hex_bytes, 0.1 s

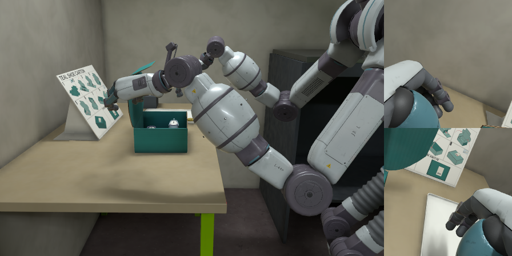R -8 288 1502, 0 100 0, -91 0 41, 87, tips 21 5 153, 30 112 155, 5 111 154. L -207 213 987, -34 57 74, 91 0 42, 44, tips 22 -26 153, 30 -90 155, 5 -91 155. Base. Camera 1217, 0 29 96, 100 -1 0

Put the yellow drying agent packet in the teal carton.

7BC8068D08007FE896449800800800800800800800800800800800800800800800A02800800800800800800800800800800800800
